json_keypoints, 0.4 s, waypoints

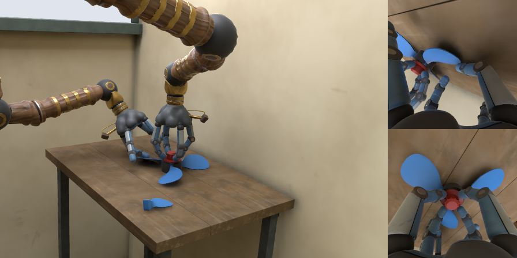R 663 107 64, 0 0 -100, -98 21 0, 46, tips 0 -33 179, 33 0 179, -1 32 179, -33 0 179. L 657 235 35, 40 -53 -75, -46 60 -66, 31, tips 0 25 179, 146 0 157, 0 -25 179, -143 0 160. Base. Camera -171 -1041 550, 60 75 -27, 79 -61 7
{"right": {"points": [663.0, 107.6, 184.0, 695.4, 100.4, 64.0, 630.7, 114.3, 64.0], "thumb": [0.0, -33.3, 179.2], "index": [33.1, 0.0, 178.9], "middle": [-0.5, 32.5, 178.9], "ring": [-33.1, -0.4, 179.0]}, "left": {"points": [608.9, 298.0, 124.8, 645.1, 250.0, 17.9, 668.3, 219.7, 51.5], "thumb": [0.0, 25.3, 179.1], "index": [146.2, 0.0, 157.4], "middle": [-0.1, -25.1, 178.9], "ring": [-143.5, 0.0, 159.9]}, "base": [0.0, 0.0, 0.000]}

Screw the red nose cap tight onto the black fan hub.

{"right": {"points": [663.3, 107.3, 183.9, 691.5, 124.2, 63.9, 635.4, 89.3, 63.9], "thumb": [0.0, -33.9, 179.1], "index": [33.0, 0.0, 179.2], "middle": [-0.5, 32.6, 178.9], "ring": [-33.5, -0.4, 179.0]}, "left": {"points": [608.9, 297.9, 124.9, 645.1, 250.2, 17.8, 668.3, 219.7, 51.4], "index": [146.1, 0.0, 157.7], "middle": [-0.1, -24.7, 179.0], "ring": [-146.6, 0.0, 156.9]}, "base": [0.0, 0.1, 0.000]}
